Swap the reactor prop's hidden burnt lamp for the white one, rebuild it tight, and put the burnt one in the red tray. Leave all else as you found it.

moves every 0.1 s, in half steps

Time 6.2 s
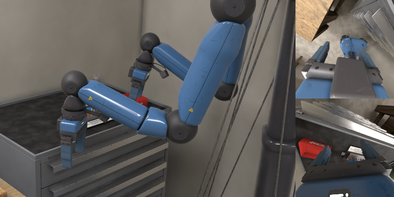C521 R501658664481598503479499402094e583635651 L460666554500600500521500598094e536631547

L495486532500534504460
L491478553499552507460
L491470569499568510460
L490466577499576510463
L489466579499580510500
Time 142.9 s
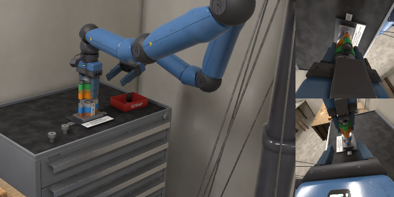C521 R480646684438542434427500568072e570632665 L457654663500600499574500433055e510591604

L500490500500502500500
L500494500500508500500
L500498500500508500500
hold
L500504500
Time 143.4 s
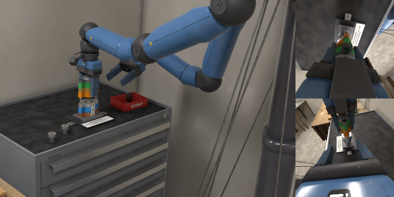C521 R480646684438542434427500568072e570632665 L457653663500600499572500430055e510591604

L500506500
L500506500
hold
hold
hold
L500498500501498502500
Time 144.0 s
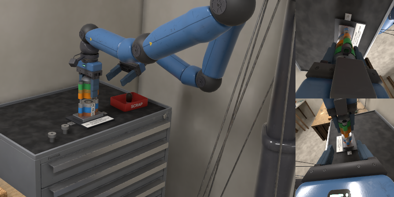C521 R480646684438542434427500568072e570632665 L457654663500600499572500430055e510591604

L500498500501496502500
L500500500500494500500
L500500500500492500500
hold
L500496500
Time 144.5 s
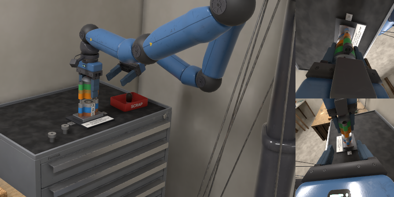C521 R480646684438542434427500568072e570632665 L457654663499600500574500433055e510591603

L500492500
L500490500
L500490500501502502500
L500492500503508501500
hold
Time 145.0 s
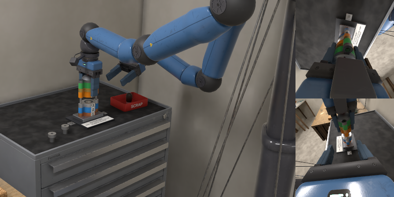C521 R480646684438542434427500568072e570632665 L457653663499600500572501431055e510592603

L500500500500504500500
L500504500
L500508500
hold
hold
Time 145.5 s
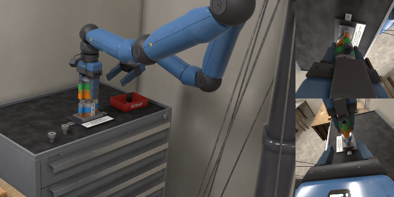C521 R480646684438542434427500568072e570632665 L457654663499600500572501430055e510592603

hold
L500500500
L500504500
L500510500
L500510500500498500500
L500510500
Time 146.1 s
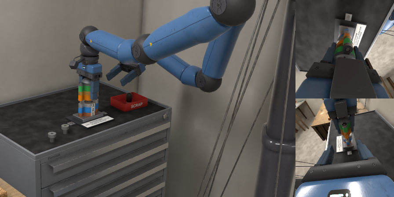C521 R480646684438542434427500568072e570632665 L457656663499600500572500431055e510591603

L500508500
L500506500500498500500
L500506500
L500506500
L502508499
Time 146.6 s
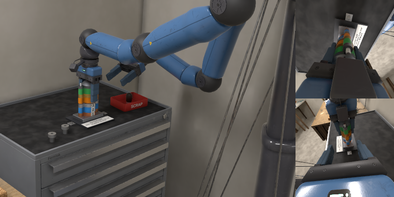C521 R480646684438542434427500568072e570632665 L457659663499600500573500432055e510590604

L500504500
L500502500
hold
hold
L502500499500500500517
hold
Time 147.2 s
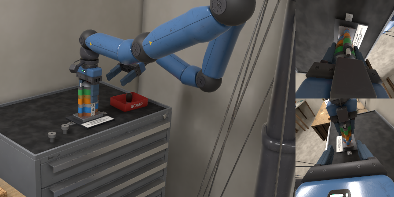C521 R480646684438542434427500568072e570632665 L457660663499600500573500432055e510590604

hold
hold
hold
hold
L500488500
L500470500
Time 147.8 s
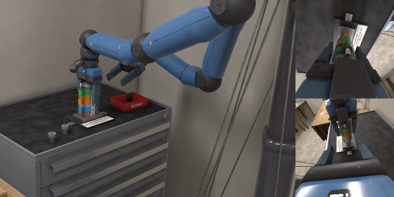C521 R480646684438542434427500568072e570632665 L457659663500600500573500432072e510591604

L500448500
L502426499
L497416495500490500469
L488416484500474500500
L479434471500454500500
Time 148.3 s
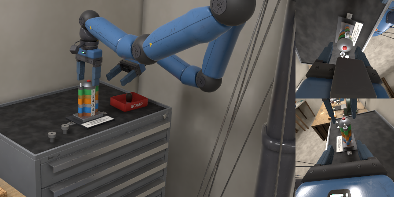C521 R480646684438542434427500568072e570632665 L456639662499600500579501439071e509591603

L471466457502434499500
L470500446501422497500
L473524439499418498500
L475538438500420500500
L478548437500420500500
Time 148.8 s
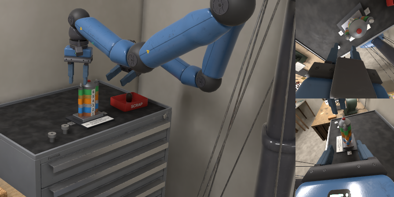C521 R480646684438542434427500568072e570632665 L449639649500600500600500497041e507597595

L479556438500418500500
L479564438500418500500
L477570442500424500500
L479576450500432500500
L485568460500446500500
